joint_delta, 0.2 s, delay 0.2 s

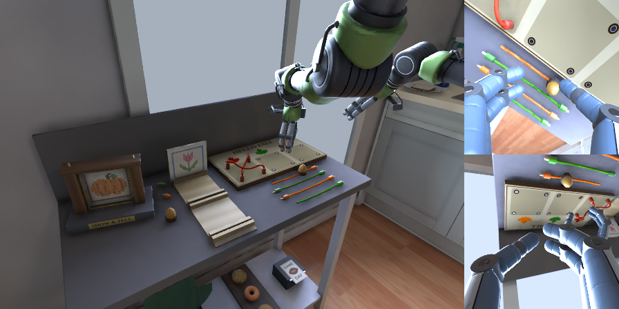R joints -10 -7 105 -18 -57 -96, 542 -112 217, 39 47 -79, -60 78 17, 5, tips 0 -12 145, 12 10 146, -12 10 146. L joints -13 20 61 20 -57 141, 577 84 107, -16 9 -98, 70 -69 -18, 41, tips 0 30 145, 12 -29 146, -12 -28 146. Torso joints 832. Base. Camera -149 507 518, 84 -25 -48, -29 -96 1

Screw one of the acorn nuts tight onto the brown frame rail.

R500501499500500500501t500499500i500501500m500501500 L419488467487569503501t500500500i500500500m500499500 B500500500
